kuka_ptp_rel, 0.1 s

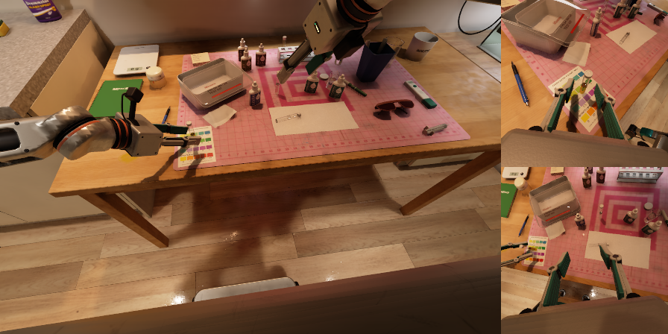R joints 118 47 -91 119 -126 88 -152, 614 -179 227, 49 19 -85, 35 -94 -1, 70. L joints 94 53 -101 120 -141 37 -153, 609 116 56, 50 -59 -64, -76 -65 0, 49. Torso joints 192. Camera 177 -9 502, 55 -7 -83, -13 -99 0

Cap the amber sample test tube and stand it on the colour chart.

L: PTP_REL {A1 2.14, A2 2.01, A3 -0.06, A4 1.94, A5 2.65, A6 0.82, A7 -1.74}
L: GRIP(69.5)
